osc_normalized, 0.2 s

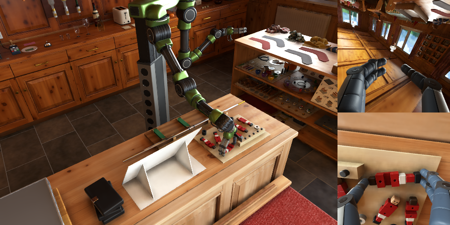R 629 -480 898, 0 0 -100, -32 -95 0, 111, tips 0 -64 146, 12 64 147, -12 64 147. L 456 542 1243, 97 19 13, -16 96 -21, 31, tips 0 25 146, 12 -24 147, -12 -24 147. Base. Camera 858 -1621 1967, -38 72 -58, 90 43 -6

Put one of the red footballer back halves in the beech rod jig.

[-0.051, -0.017, 0.065, -0.039, -0.041, -0.050, -0.53, 0.000, 0.000, 0.000, 0.000, 0.000, 0.000, 0.000, 0.000, 0.000, 0.000, 0.000, 0.000, 0.000, 0.000, 0.000, 0.50, 0.000, 0.000, 0.000, 0.000, 0.000, 0.000, 0.000, 0.000, 0.000, 0.000, 0.000, 0.000]
